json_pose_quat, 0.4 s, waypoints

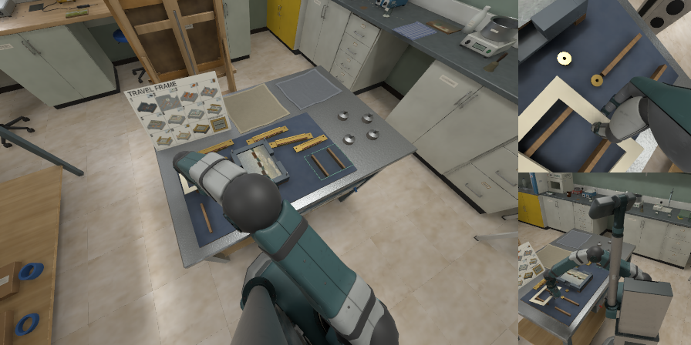R 62 622 60, 19 57 -80, -25 -76 -60, 0, tips 16 34 124, 17 54 125, 7 44 65. Base. Head 44 61. Camera -13 219 764, 35 34 -87, 69 -72 0
{"arm": {"position": [0.062, 0.622, 0.060], "rotation": [0.315, -0.936, 0.152, -0.051], "gripper": 0.000, "thumb": [0.016, 0.034, 0.124], "index": [0.017, 0.054, 0.125], "middle": [0.007, 0.044, 0.065]}, "base": [0.000, 0.000, 0.000], "head": [0.767, 1.065]}

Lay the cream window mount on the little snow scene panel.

{"arm": {"position": [0.070, 0.646, 0.111], "rotation": [0.313, -0.936, 0.152, -0.048], "thumb": [0.016, 0.044, 0.121], "index": [0.018, 0.046, 0.122], "middle": [0.007, 0.045, 0.063]}, "base": [0.000, 0.000, 0.001]}
